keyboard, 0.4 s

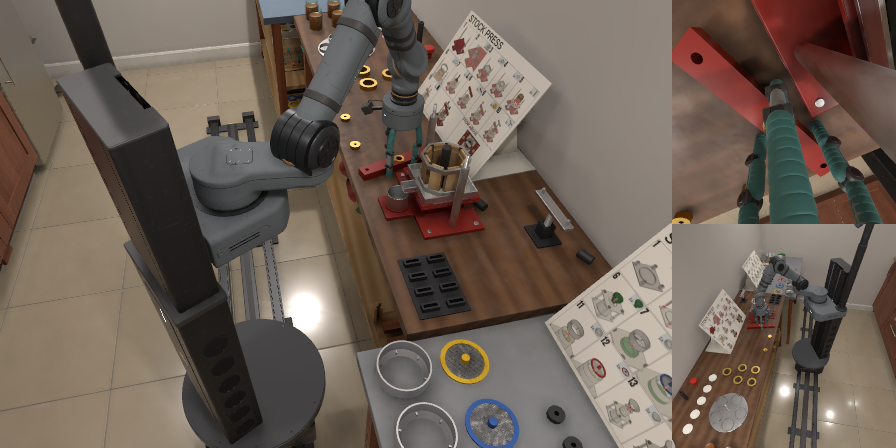R 156 832 1027, 0 100 0, 44 0 -90, 70. Base. Camera 1648, -1 72 69, 100 1 0

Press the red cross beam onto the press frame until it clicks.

> x29
